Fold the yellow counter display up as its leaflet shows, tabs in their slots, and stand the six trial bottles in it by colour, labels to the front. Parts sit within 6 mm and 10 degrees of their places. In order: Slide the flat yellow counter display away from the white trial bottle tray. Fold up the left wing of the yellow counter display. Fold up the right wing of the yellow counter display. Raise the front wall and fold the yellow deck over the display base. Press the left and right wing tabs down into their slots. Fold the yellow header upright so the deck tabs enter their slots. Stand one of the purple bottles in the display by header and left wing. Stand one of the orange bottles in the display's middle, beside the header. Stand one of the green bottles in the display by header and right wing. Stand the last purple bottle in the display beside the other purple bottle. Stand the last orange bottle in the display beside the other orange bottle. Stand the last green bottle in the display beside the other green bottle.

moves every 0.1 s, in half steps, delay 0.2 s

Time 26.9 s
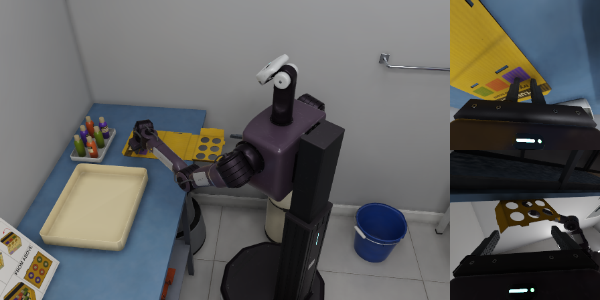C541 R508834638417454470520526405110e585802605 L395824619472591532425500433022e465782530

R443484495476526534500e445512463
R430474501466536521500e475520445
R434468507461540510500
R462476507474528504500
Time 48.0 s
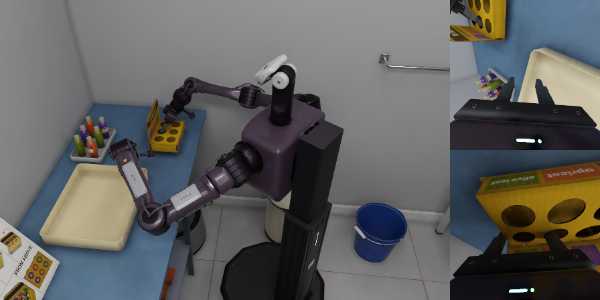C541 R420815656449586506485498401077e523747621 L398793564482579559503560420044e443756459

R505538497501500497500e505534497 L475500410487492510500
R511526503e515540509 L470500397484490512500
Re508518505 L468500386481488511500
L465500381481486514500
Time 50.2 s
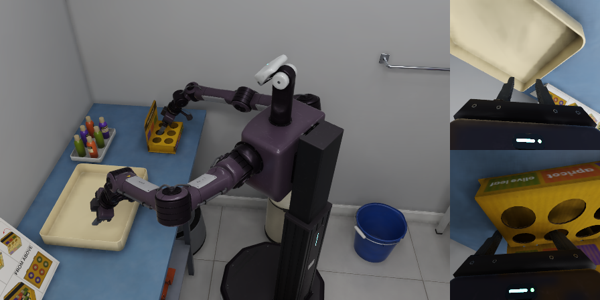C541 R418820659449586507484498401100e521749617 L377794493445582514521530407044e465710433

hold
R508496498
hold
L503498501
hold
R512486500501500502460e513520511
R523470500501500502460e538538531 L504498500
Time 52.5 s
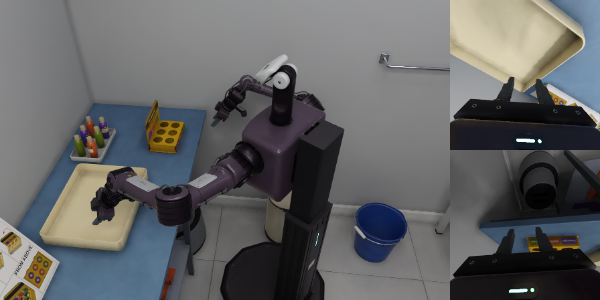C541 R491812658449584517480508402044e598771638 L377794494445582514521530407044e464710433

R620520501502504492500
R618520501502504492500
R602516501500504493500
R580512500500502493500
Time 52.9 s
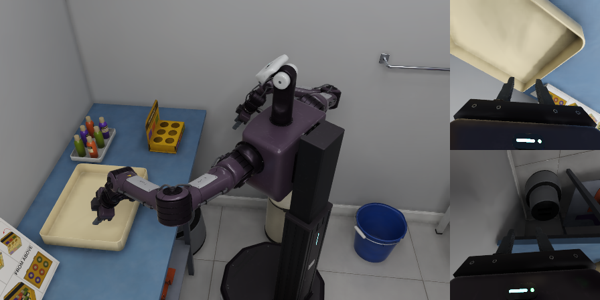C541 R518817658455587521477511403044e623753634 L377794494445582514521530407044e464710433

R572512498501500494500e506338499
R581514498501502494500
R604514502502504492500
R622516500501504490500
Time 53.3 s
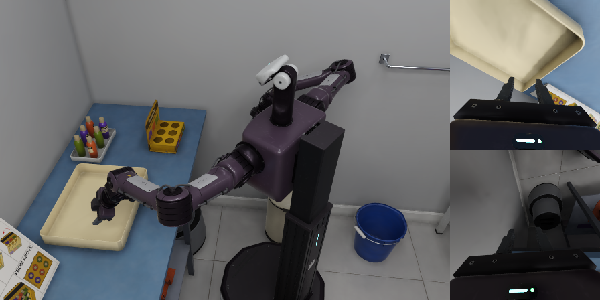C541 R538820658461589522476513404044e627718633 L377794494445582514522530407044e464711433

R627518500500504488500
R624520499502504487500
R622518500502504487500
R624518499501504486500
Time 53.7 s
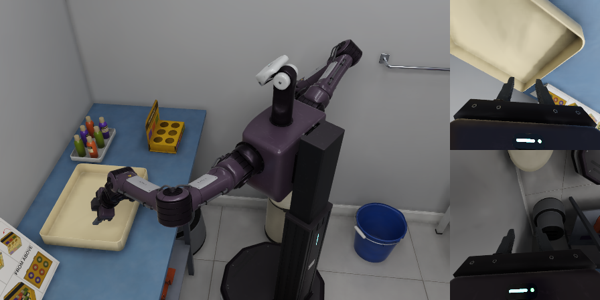C541 R565824658470592524474516405044e625698625 L377794494445582514521530407044e464710433

R624518496501504486500e488470488
R624516496502502485500e487476494
R626514498501502483500
R627512497500504481500
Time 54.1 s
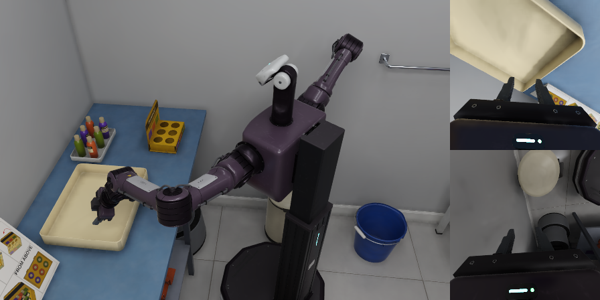C541 R593828658481595526474520406044e623691622 L377794494445582514521530407044e464710433

R626510495500504481500
R626506495501502478500
R626502495500502477500
R600500495500502481500
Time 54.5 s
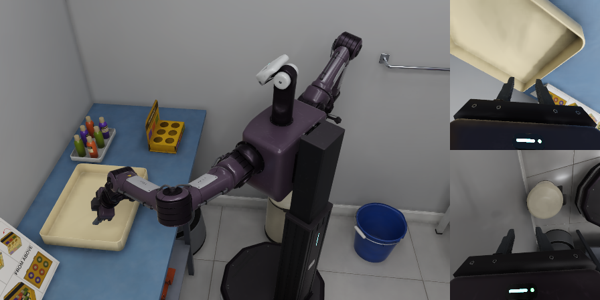C541 R621830657497597526476524406044e621689622 L377794494445582514521530407044e464710433

R549500496
R511500498501500497500
R502500499499500498500
hold
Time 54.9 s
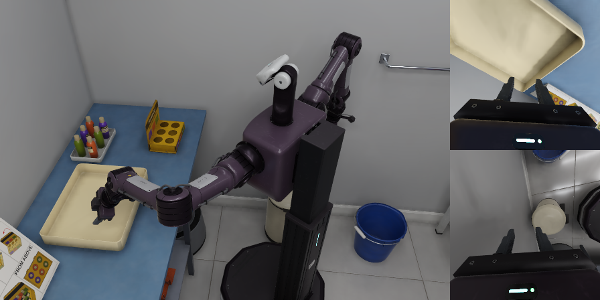C541 R631830657503596526477526406044e621690622 L377794494445582514521530407044e464710433

hold
R502498499 L502496499
R500490500e495492503 L502490499e497498499
R500482500e495482503 L502482499e497488499
R501474497e498474501 L502474499e498476501
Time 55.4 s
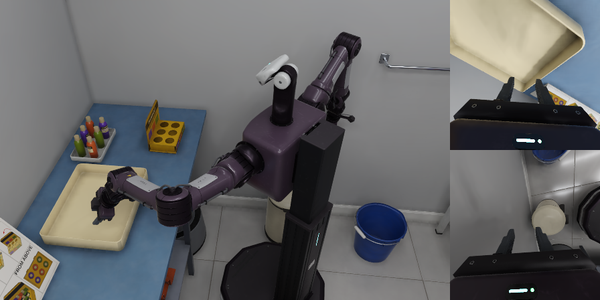C541 R631829657504597525477526406044e621689622 L377793494445582514521530407044e464710433

R501466497e500466500 L502464499e498468501
R502456499e499458498 L501456497e498462501
R500450500e498452497 L501450497e500460500
R500450500e498452497 L502448499e500458500
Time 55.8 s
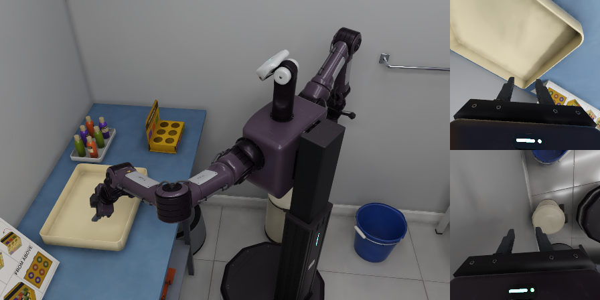C541 R631821657504597526477526406044e620681622 L377785494445582514521530407044e464703433

R502456499e500458500 L502454499e498458501
R502458499e498458501 L502458499e498460501
R502458499e498458501 L502458499e498462501
R501458497e500458500 L502458499e498460501
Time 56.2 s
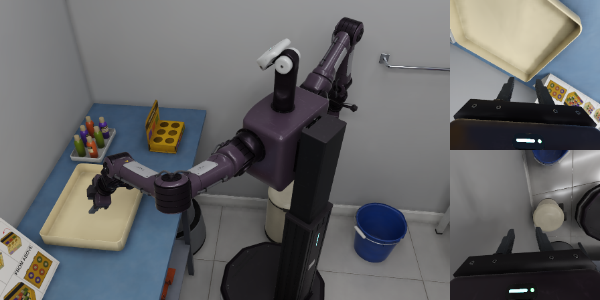C541 R631811657504597525477526406044e620671622 L377775494445582514521530407044e464693433

R501460497e501462502 L501460497e498460501
R502460499e500460500 L501458497e498460501
R502462499e500462500 L502460499e498464501
R502462499e500464500 L503462498e498466501
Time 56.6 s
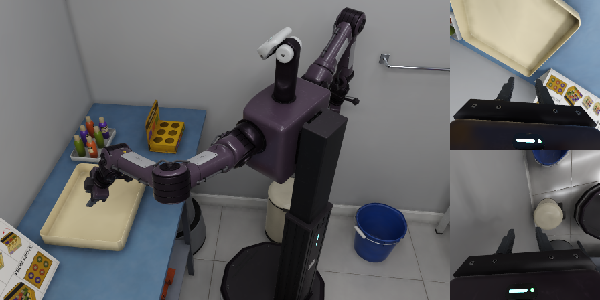C541 R631803656504597525477526406044e620661622 L377767494445582514521530407044e464684433

R502464499e501464502 L503462498e498464501
R502460499e500462500 L502460499e498462501
R502460499e500462500 L502462499e498464501
R502460499e500462500 L501460497e498464501
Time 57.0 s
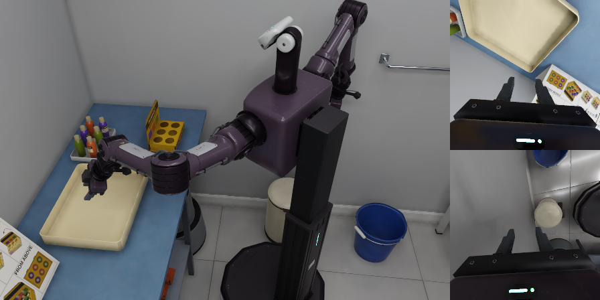C541 R631795656504597525477526406044e620653622 L377758494445582514521530407044e464675433

R502464499e501464502 L501462497e498464501
R502462499e501462502 L502460499e498464501
R502460499e500460500 L502458499e498462501
R502460499e500460500 L502460499e498462501
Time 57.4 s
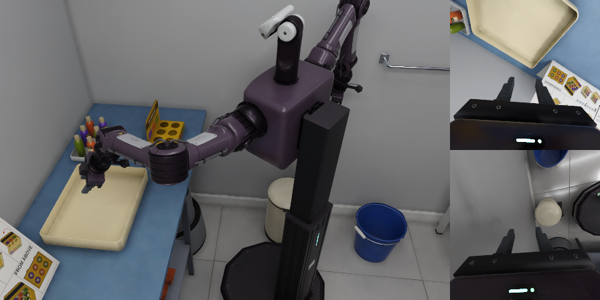C541 R631786657504597525477526406044e620644622 L377750494445582514521530407044e464667433

R501462497e501462502 L503462498e498464501
R501458497e500460500 L502458499e498462501
R502458499e500460500 L501458497e498462501
R502462499e501462502 L501462497e498462501
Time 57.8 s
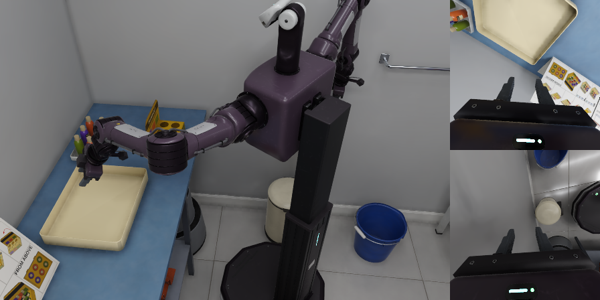C541 R631776656504597525477526406044e620635622 L377740494445582514521530407044e464658433

R502468499e503468505 L502466499e496464500
R502476499e504476507 L502476499e496472500
R502486499e502486503 L502486499e497484502
hold
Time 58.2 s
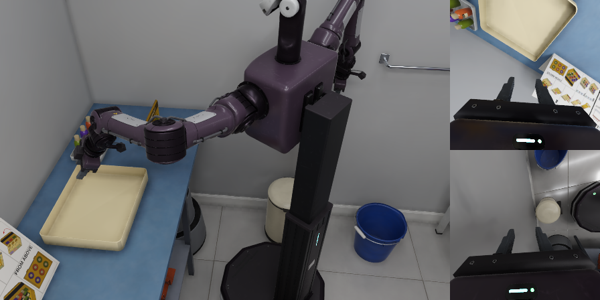C541 R631769657504597525477526406044e620628623 L377733494445582514521530407044e464650433

hold
B501500499
B504501492
B511502481
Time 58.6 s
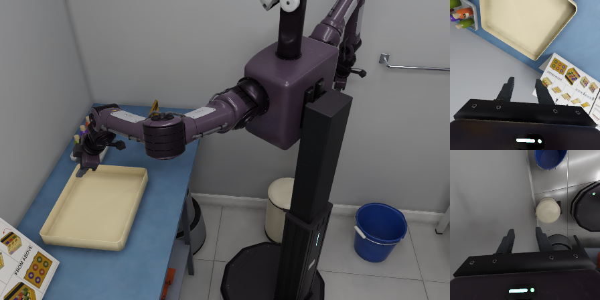C541 R631768657504597525477526406044e620628623 L377732494445582514521530407044e464649433

R498500501 B518502469
B524502458
B530503448
B534504440
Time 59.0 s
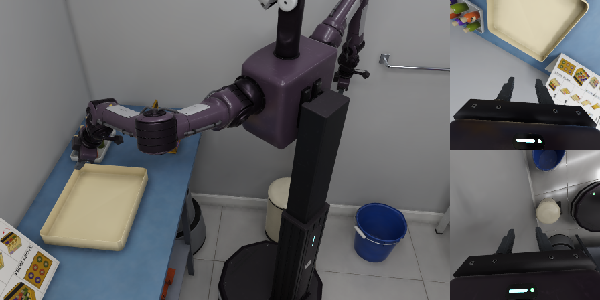C541 R636768654505597525470526408044e623628621 L371732509446582518515530406044e450649446

B538503434
B541503429
B542503426
B542504425
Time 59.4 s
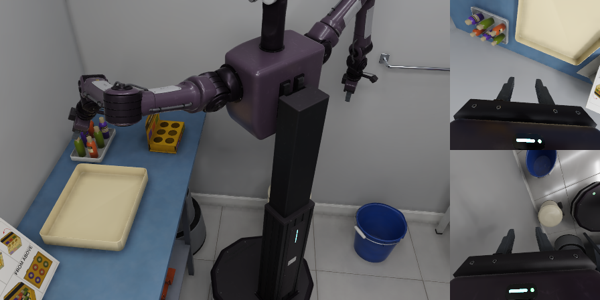C541 R647768647510597524453526415044e629628616 L359732556450582528496530405044e424649480

B542504426
B540503429
B537503434
B533503441
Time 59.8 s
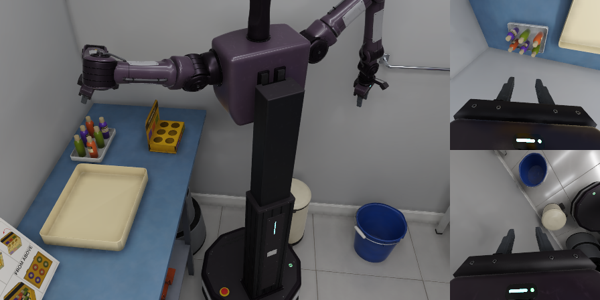C541 R659768635515597521435526429044e634628609 L358732613458582538474530408044e404649523

B529503449
B524502459
B517502470
B510502481
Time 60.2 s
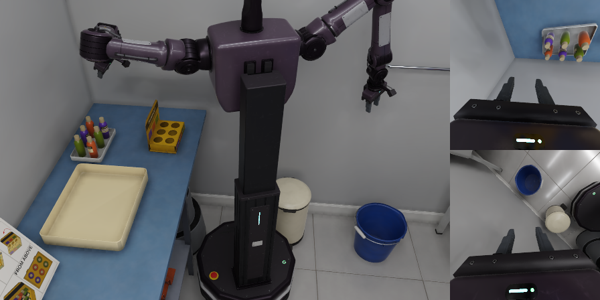C541 R666768624519597518423526441044e637628603 L366732655465582545459530414044e396648556

B504501492
hold
hold
L501498498
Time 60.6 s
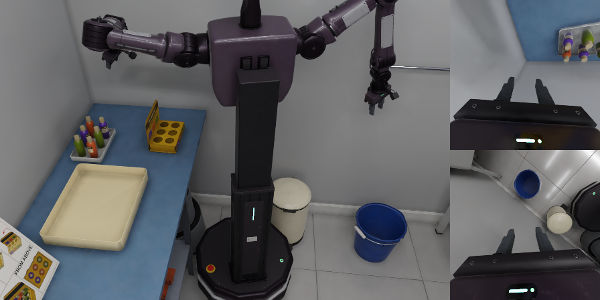C541 R668768621519597517421526445044e637627602 L370732667468582547455530416044e395648563

hold
hold
E508502
E531508
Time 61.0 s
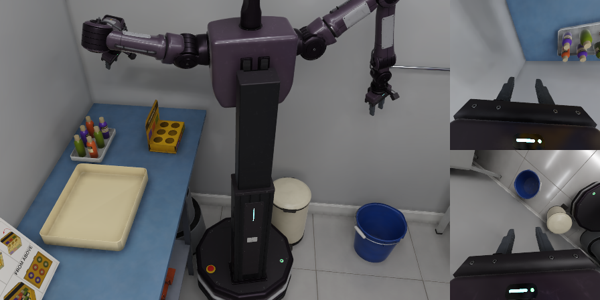C541 R668768620519597517421526445044e637628602 L370732666467582547455530416044e394649563

E563517
E596525
E618531
E627533
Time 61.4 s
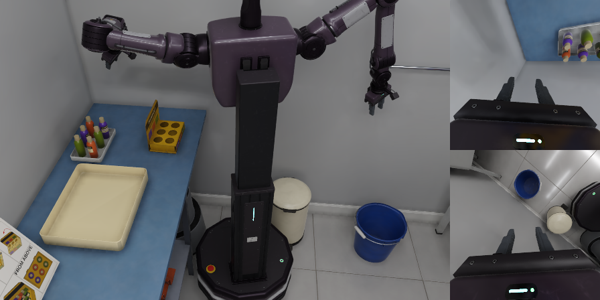C541 R668768620519597517421526445044e637628602 L370732666468582547455530416044e395649563

E619532
E596526
E561516
hold
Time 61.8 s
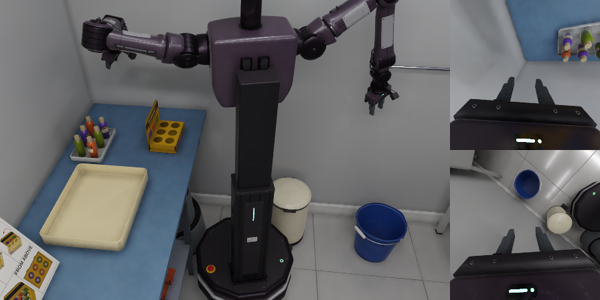C541 R667768621519597517421526445044e637628602 L370732666468582547455530416044e394649563

hold
hold
hold
hold
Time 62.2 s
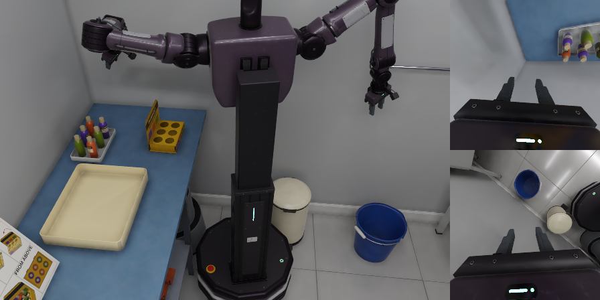C541 R668768621519597517421526445044e637628602 L370732666468582547455530416044e395649563

hold
L488546503507520486500
L477592508512542473500
L470604507514552472500
L468602501515554474500
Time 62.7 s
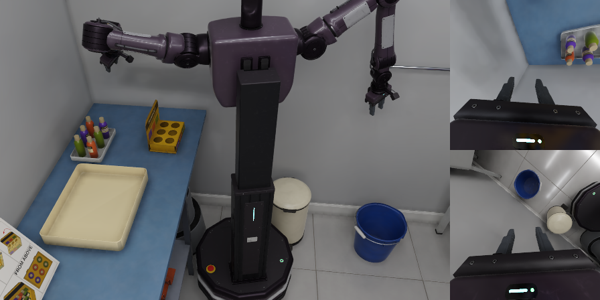C541 R668768621519597517421525445044e637628602 L368742667484583554446538425044e394651564

L469598494515554478500
L472590486511552486500
L480574478507546497500
L485556476503540503500
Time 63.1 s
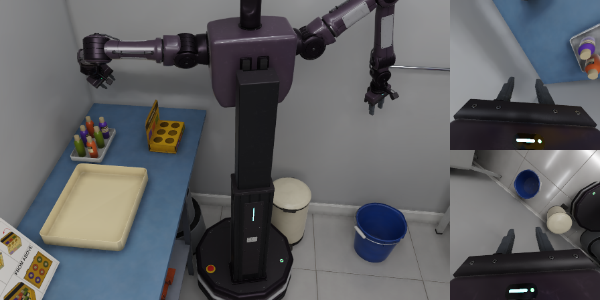C541 R667768621520597517421526445044e637628602 L360764667521577561429554456044e390670572

L485546476501538506500
L489546474495540513500
L487546471488542523500
L481538467483544531500
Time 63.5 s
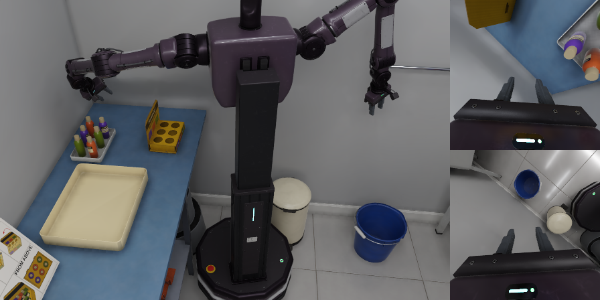C541 R667768620520597517421526445044e637628602 L356778661535579550415549483044e392687587

L480530465478544536500
L480528461473540538500
R502500495 L481526462470536541500
L480522465468534542500
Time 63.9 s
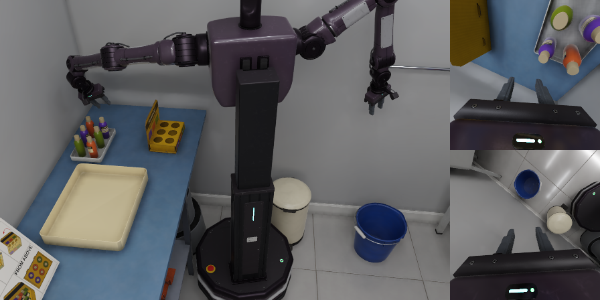C541 R667768621520597517421526445044e637627602 L352785654524594525403523507044e394687599

L481518467466532541500
L485512476471526534500
L494504487486512517500
L499500494
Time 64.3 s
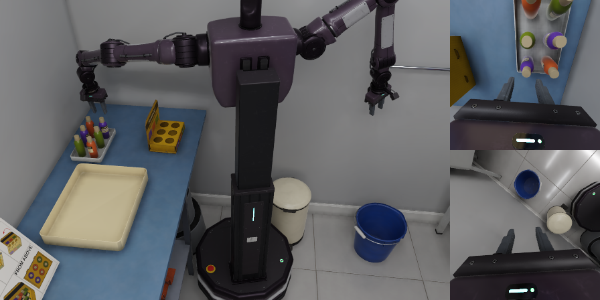C541 R667768620520597517421526445044e637627602 L348789648502600502403502525044e394684600

hold
hold
hold
L503520501
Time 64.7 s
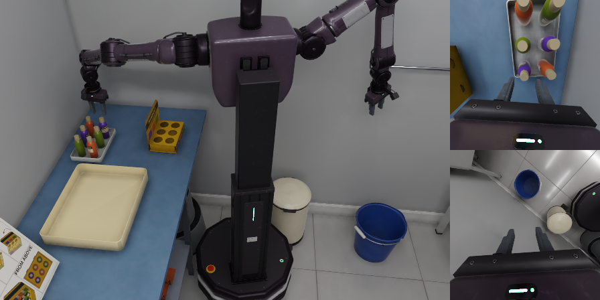C541 R667768620519597517421526445044e637627602 L348789648500600500403500525044e394684600

L504542500
L506550499
L504546500501500502500
L502528499
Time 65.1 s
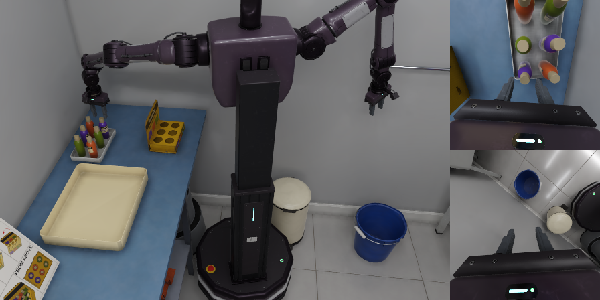C541 R667768620519597517421526445044e637627602 L349797648500600500403500525044e396689604

L501506497
hold
L501496497500500500466
L502498499
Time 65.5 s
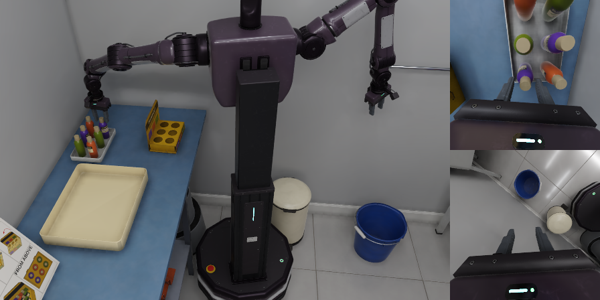C541 R667768620519597517421526445044e637627602 L349800648500600500403500525044e397691605

hold
hold
hold
hold
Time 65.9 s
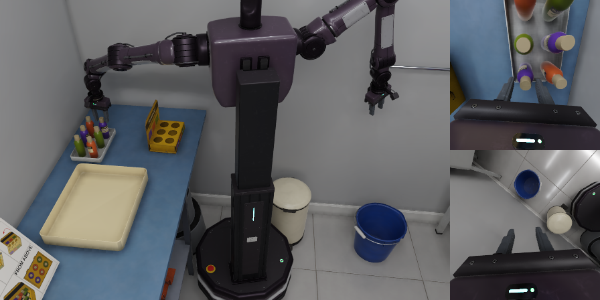C541 R667768621520597517421526445044e637627602 L349800648500600500403500525035e398692606

hold
hold
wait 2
L501448497500496500500
L505400496500492500500
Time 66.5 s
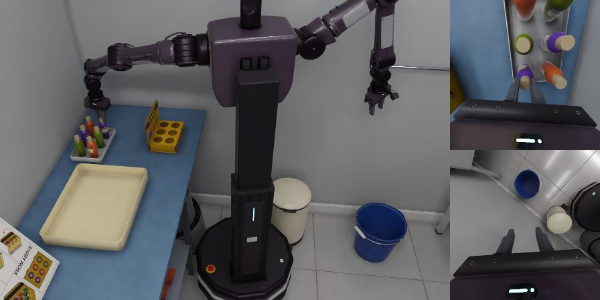C541 R667768620519597517421526445044e637627602 L349800648500600500403500525022e398692606

L515386485500488500500
L531402471500488500500
L553436453500490500500
L575468437501490497500
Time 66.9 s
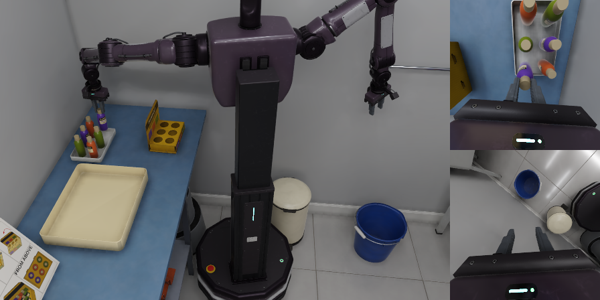C541 R667768620520597517421526445044e637627602 L351781647499600500402499519022e391678590

L583484426501490497500
L586488423499490498500
L589488424499490498500
L589490424499488498500
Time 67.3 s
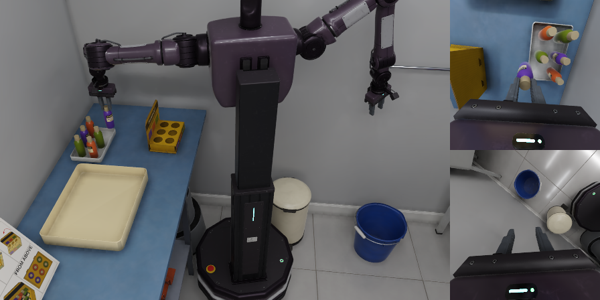C541 R667768620520597517421526445044e637627602 L367774632499600500401499511022e390670568

L588488426500488500500e522478425
L590488428500490500500
L597484442501490497500
L603480457499490498500
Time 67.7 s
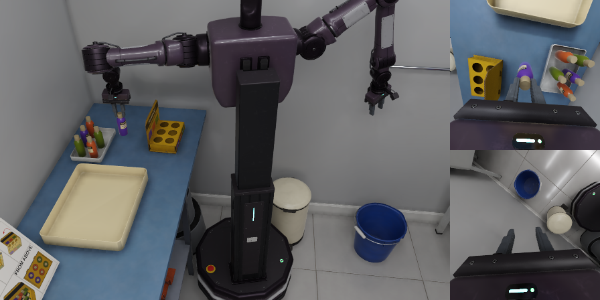C541 R667768620520597517421526445044e637627602 L389771614499600500400499501022e395664550

L605476480499490498500
L601476506499490498500e495510509
L572484549499488498500
L539498588500490500500
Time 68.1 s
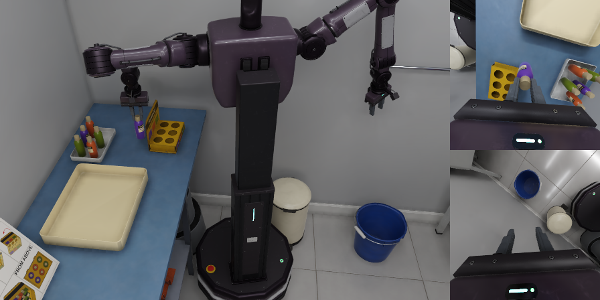C541 R668768620519597517421526445044e637628602 L409767609499600500400499494022e397663546

L516528591500490500500
L505560576500490500500
L501582543502490499500
L501588513502490499500
